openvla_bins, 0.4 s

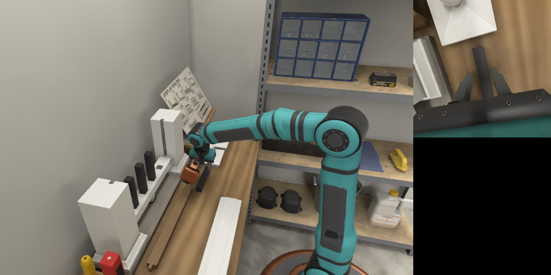R -9 140 1305, 9 67 73, 96 14 -25, 39. Base. Camera 1637, -1 -84 -54

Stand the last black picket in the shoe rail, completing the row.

128 151 143 128 128 128 91 128 128 128
